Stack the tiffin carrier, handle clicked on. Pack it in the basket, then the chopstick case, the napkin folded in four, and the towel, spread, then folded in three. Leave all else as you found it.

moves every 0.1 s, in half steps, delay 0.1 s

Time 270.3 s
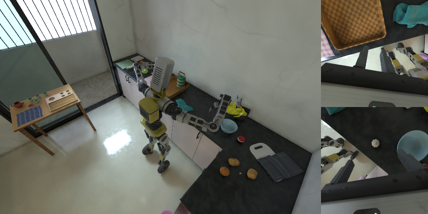C546 R633733473498597526600500509110e598702400 L517734596517599504524500403030e436685589

hold
R502500500
R502500502
hold
hold
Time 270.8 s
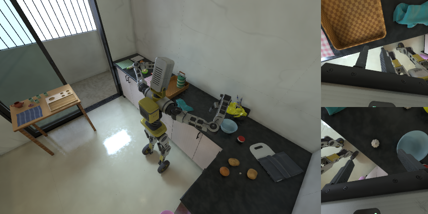C546 R634733473498597526600500509110e598701400 L517734596517599504524500403030e436685589

hold
B497500503
B489500511
B478500522
R496498499 L494498499 B466499534
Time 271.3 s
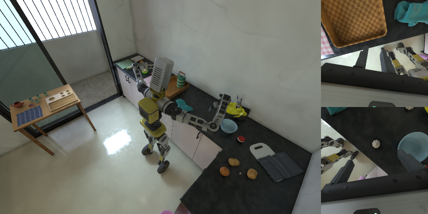C546 R631733475496597526599500512110e597702401 L510734594516599504527500404030e429685585

B455498544
B447497552
B442497558
R500500500 L498498498 B438497563
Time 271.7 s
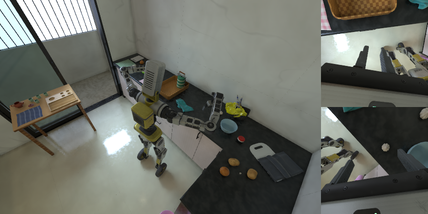C546 R616733480493597525597500525110e593701402 L480734582516599507540500408030e406685566

B435496565
B436496564
B439496561
R502500500 B444497556
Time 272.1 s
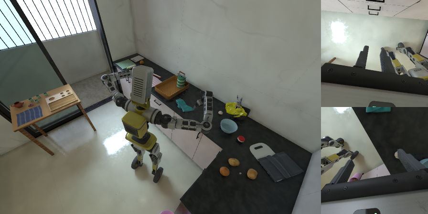C546 R593733484489597523590500543110e586701404 L440734557514598510557500418030e370685528

B451498550
B460498541
R502502500 B470499530
L504502503 B481500519
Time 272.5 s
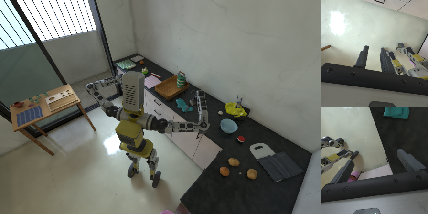C546 R576733484486597522583500556110e580701403 L414734535513598512568500426030e348685493

L503502504 B493500509
R502502502 L503502504 B503500505
B510500510
B516500519
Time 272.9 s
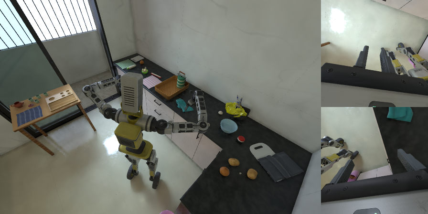C546 R573733485485597521581500558110e579702404 L410734532512599512570500429030e344685485

B522501528
L498502502 B528501535
R499500504 L498502502 B534501542
B539502549
